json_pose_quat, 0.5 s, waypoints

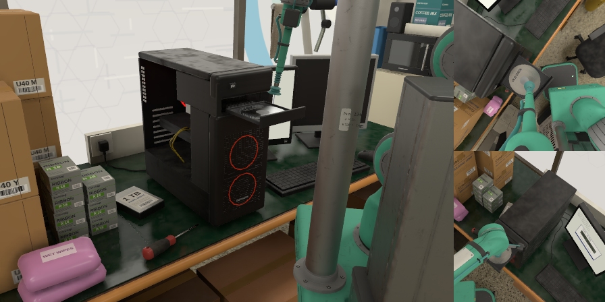R 319 264 411, 3 14 -99, 0 -99 -14, 40. Camera -611 262 646, 91 11 -39, 13 -99 2
{"arm": {"position": [0.319, 0.264, 0.411], "rotation": [0.069, -0.998, 0.002, -0.012], "gripper": 0.040}}

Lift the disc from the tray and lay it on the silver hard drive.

{"arm": {"position": [0.294, 0.282, 0.394], "rotation": [0.001, -1.000, 0.002, 0.000]}}
